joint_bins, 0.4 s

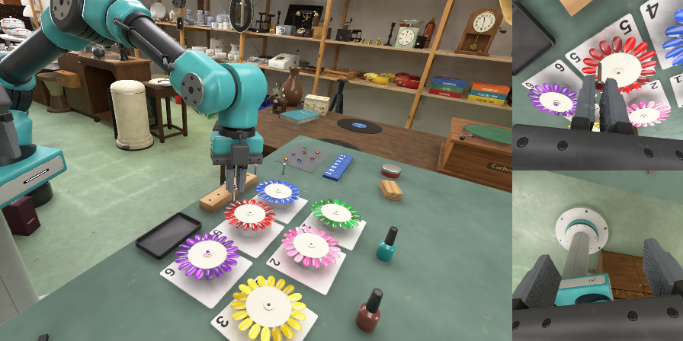R joints -13 15 118 -24 55 28, 503 -254 223, 0 0 -100, 0 -100 0, 94. L joints -22 63 56 -14 65 -39, 784 -10 104, 3 -12 -99, 92 39 -2, 10. Camera 890 -495 401, -12 88 -47, 98 17 7

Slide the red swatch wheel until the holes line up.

128 128 128 128 128 128 255 130 156 71 131 157 123 0
